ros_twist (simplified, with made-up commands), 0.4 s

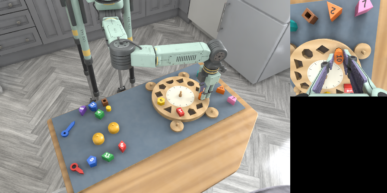R 722 242 69, 0 0 -100, 100 -9 0, 26. Base. Camera 1205 -324 838, -58 31 -75, 47 88 0

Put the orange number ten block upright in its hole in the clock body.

twist: {linear: {x: 0.000, y: 0.000, z: -0.025}, angular: {x: 0.00, y: 0.00, z: 0.00}}
gripper: {position: 0.017}
cmd_vel: {linear: {x: 0.000, y: 0.000}, angular: {z: 0.000}}
